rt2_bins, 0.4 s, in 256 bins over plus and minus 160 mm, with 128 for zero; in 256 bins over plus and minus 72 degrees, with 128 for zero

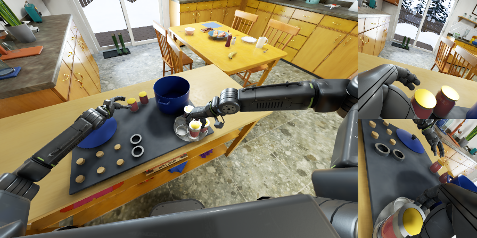R 448 -125 118, -1 1 -100, 52 86 1, 48, tips 13 8 105, 20 69 105, 5 68 106, -8 36 47, -18 35 43. L 647 217 109, 46 -74 -49, -85 -53 0, 66, tips 13 0 104, 20 -79 105, 5 -79 105, -8 -34 56, -18 -33 50. Base. Camera 129 -9 583, 61 -8 -79, -12 -99 0

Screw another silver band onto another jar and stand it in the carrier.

0 128 128 128 128 128 128 150 128 128 128 128 128 128 128 128 128 128 128 128 128 128 128 132 132 123 128 128 128 43 128 128 128 128 128 128 128 128 128 128 128 128 128 128 128 128 128 128
